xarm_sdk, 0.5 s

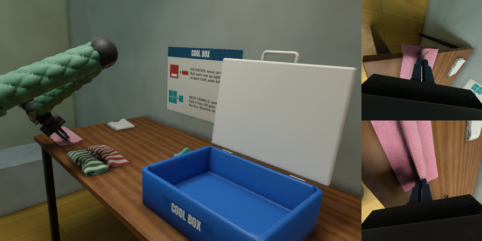R 573 -16 39, 59 -11 -80, 78 -15 60, 5. L 617 227 38, 59 -11 -80, 79 -14 60, 5. Camera -76 -1317 525, 74 61 -27, 64 -77 3
right.set_servo_cartesian([572.9, -15.5, 38.8, 142.9, -0.1, 79.5])
right.set_gripper_position(35)
left.set_servo_cartesian([616.6, 227.1, 38.2, 143.0, 0.1, 79.7])
left.set_gripper_position(36)

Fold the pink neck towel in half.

right.set_servo_cartesian([570.2, -15.1, 39.2, 142.9, -0.1, 79.6])
right.set_gripper_position(159)
left.set_servo_cartesian([614.1, 227.9, 39.0, 143.1, 0.2, 79.2])
left.set_gripper_position(159)
